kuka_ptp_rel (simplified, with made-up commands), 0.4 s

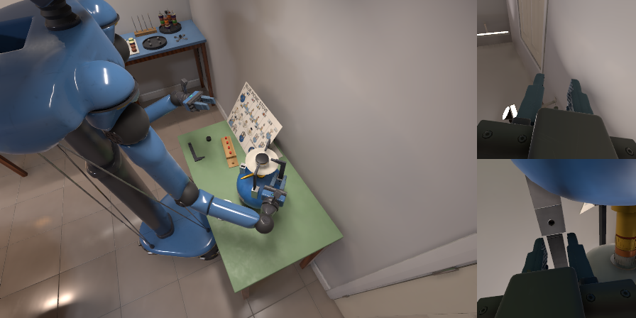R joints 42 7 77 89 -85 84, 535 -324 218, 72 69 -3, -69 72 0, 29. L joints -1 -29 135 99 -56 96, 363 30 427, 49 -82 28, 85 52 4, 33. Torso joints 705. Base. Camera 196 -726 1046, 21 56 -80, 91 -40 -4

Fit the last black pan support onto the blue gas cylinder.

R: PTP_REL {A1 2.02, A2 -0.03, A3 0.13, A4 -0.18, A5 -2.01, A6 0.05}
L: PTP_REL {A1 -5.31, A2 -10.14, A3 0.29, A4 -18.86, A5 11.25, A6 -7.16}
